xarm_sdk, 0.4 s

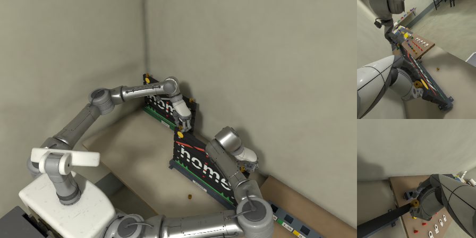R 642 -400 330, -1 0 -100, 52 -85 0, 27, tips 15 29 134, 26 72 135, 7 72 135, -11 44 71. L 689 -25 330, 0 2 -100, 24 97 1, 26, tips 15 -29 134, 26 -72 135, 7 -72 134, -11 -44 65. Base. Camera -131 -519 1270, 62 39 -68, 56 -83 4
right.set_servo_cartesian([642.5, -400.5, 329.8, 180.0, 0.5, 31.7])
right.set_gripper_position(217)
right.move_thumb(15.1, 29.4, 133.7)
right.move_index(26.0, 71.7, 135.0)
right.move_middle(6.8, 72.4, 135.1)
right.move_ring(-10.7, 43.5, 71.3)
left.set_servo_cartesian([689.3, -25.0, 330.0, 179.1, -0.3, 165.9])
left.set_gripper_position(214)
left.move_thumb(15.1, -29.5, 133.8)
left.move_index(26.0, -71.9, 134.8)
left.move_middle(6.6, -71.5, 134.3)
left.move_ring(-11.0, -44.0, 65.5)
base.move(0.0, 0.0, 0.0)

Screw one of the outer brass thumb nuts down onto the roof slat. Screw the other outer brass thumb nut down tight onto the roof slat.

right.set_servo_cartesian([641.1, -399.6, 331.0, 180.1, 0.3, 86.0])
right.set_gripper_position(212)
right.move_thumb(15.3, 29.4, 133.7)
right.move_index(25.9, 71.3, 134.9)
right.move_middle(6.8, 72.5, 135.1)
right.move_ring(-10.7, 43.5, 71.4)
left.set_servo_cartesian([687.5, -24.9, 331.4, 179.9, -0.2, 214.8])
left.set_gripper_position(207)
left.move_thumb(15.1, -30.2, 133.9)
left.move_middle(6.6, -71.5, 135.4)
left.move_ring(-11.0, -44.0, 69.5)
base.move(-0.1, 0.0, 0.0)
